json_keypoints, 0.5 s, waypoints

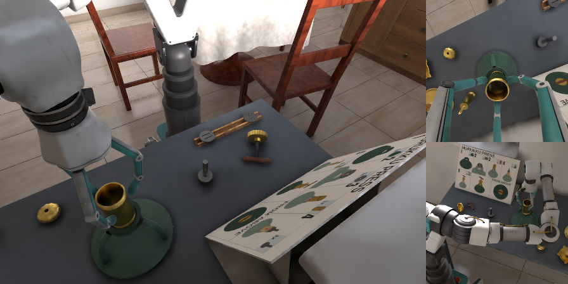R 523 -334 164, 0 0 -100, 75 66 0, 53, tips 0 -33 199, 29 16 200, -28 17 199. Camera 792 -283 560, -59 32 -74, 47 88 2
{"arm": {"points": [522.7, -334.7, 284.3, 495.5, -358.5, 164.2, 550.3, -310.2, 164.4], "thumb": [0.0, -32.9, 199.0], "index": [29.4, 16.3, 199.8], "middle": [-27.6, 16.8, 199.4]}}

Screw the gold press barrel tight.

{"arm": {"points": [522.3, -334.9, 284.5, 505.5, -368.1, 164.4, 539.2, -300.8, 164.6], "thumb": [0.0, -34.3, 199.0], "index": [30.7, 17.3, 199.8], "middle": [-30.1, 17.1, 199.4]}}
